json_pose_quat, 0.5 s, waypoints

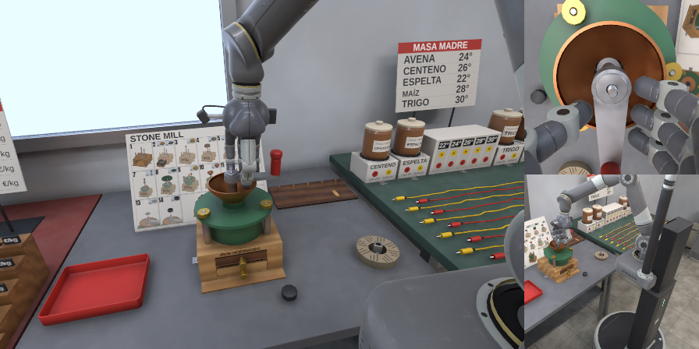R 530 276 239, 4 8 -100, 100 1 4, 39, tips 0 -32 175, 30 30 178, 0 30 178, -30 30 178. Base. Camera -80 323 533, 89 -13 -44, -16 -99 -3
{"arm": {"position": [0.530, 0.276, 0.239], "rotation": [0.012, -0.703, -0.709, -0.043], "gripper": 0.039, "thumb": [0.000, -0.032, 0.175], "index": [0.030, 0.030, 0.178], "middle": [0.000, 0.030, 0.178], "ring": [-0.030, 0.030, 0.178]}, "base": [0.000, 0.000, 0.000]}

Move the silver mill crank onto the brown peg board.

{"arm": {"position": [0.530, 0.275, 0.239], "rotation": [0.011, -0.703, -0.709, -0.044], "gripper": 0.013, "thumb": [0.000, -0.020, 0.176], "index": [0.030, 0.018, 0.178], "middle": [0.000, 0.018, 0.178], "ring": [-0.030, 0.018, 0.178]}}
